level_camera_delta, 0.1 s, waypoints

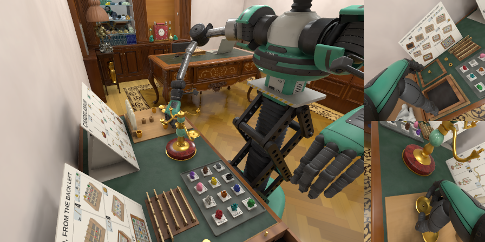R -30 558 837, 1 100 1, -27 1 -96, 24, tips 16 19 107, 16 74 107, 6 43 72, -10 40 64, -21 39 58. L 263 264 242, 0 100 -1, 91 0 40, 96, tips 15 12 123, 21 -106 124, 4 -106 125, -13 -107 122, -28 -104 102. Base. Camera 579, 0 53 85, 100 0 0

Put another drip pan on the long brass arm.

R500500500500500500485t500506498i501493498m500500497r500500497l501501497 L500499500501500500500 B500500500
